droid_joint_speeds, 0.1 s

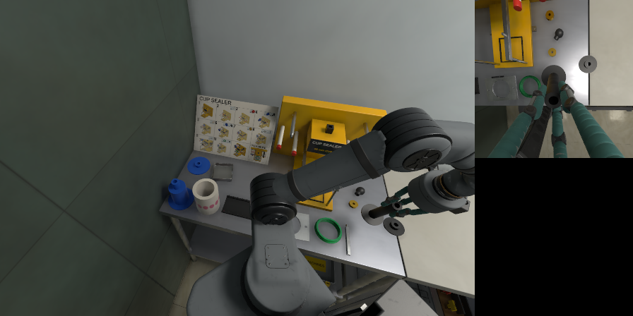R joints 31 90 39 81 -3 73 36, 38 -482 233, 22 -12 -97, -12 -99 9, 29. Torso joints 829. Base. Head -31 48. Camera 7 129 861, 57 -34 -75, -51 -86 0

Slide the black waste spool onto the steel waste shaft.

[0.15, 0.36, -0.23, 0.23, 0.45, 0.45, -0.60, 1.00, 0.000, 0.000, 0.000, 0.00, 0.00, 0.00]
